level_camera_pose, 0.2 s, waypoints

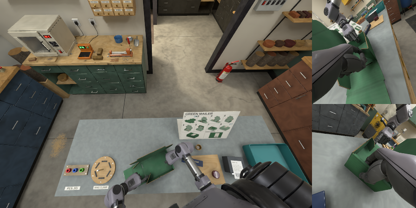R 111 936 -14, -8 100 -4, -84 -9 -54, 3, tips 16 39 124, 21 58 124, 5 56 124, -12 43 55, -28 40 51. L -117 935 -137, 18 98 10, -85 21 -49, 0, tips 32 -78 95, 26 -109 122, 5 -40 64, -11 -38 59, -27 -36 55. Base. Camera 973, 0 89 46, 100 0 0
R528734247492600496416491446003t500500500i500500500m500500500r500500500l500500500 L471734216518598510415521451000t500500500i500500500m500500500r500500500l500500500 B500500500

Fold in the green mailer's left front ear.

R528735246493600495416491446000t504535481i498481491m500486492r500499502 L476734213518598510415521452000t501500500i500498499
